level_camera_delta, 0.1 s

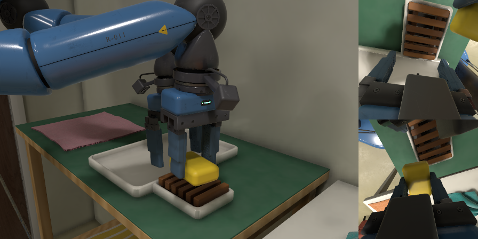R 22 215 450, -2 100 3, 84 1 53, 49. L -4 247 569, 6 100 -7, -75 0 -66, 94. Base. Camera 322, 0 30 95, 100 0 0

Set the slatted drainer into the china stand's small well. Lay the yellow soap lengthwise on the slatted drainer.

R501519542500487499487 L468494544504500503500
